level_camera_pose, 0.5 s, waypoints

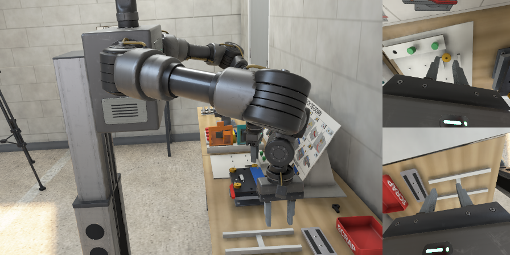R 203 542 793, 1 100 0, -100 1 -3, 46. L 230 591 1317, 0 100 0, -40 0 -92, 31. Base. Camera 637, -2 32 95, 100 6 0
R551635448501600500400501497046 L557648579500600500460500408031 B500500500

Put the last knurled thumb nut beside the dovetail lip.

R551636448500600500400500498046 L557654579500600500467500406031
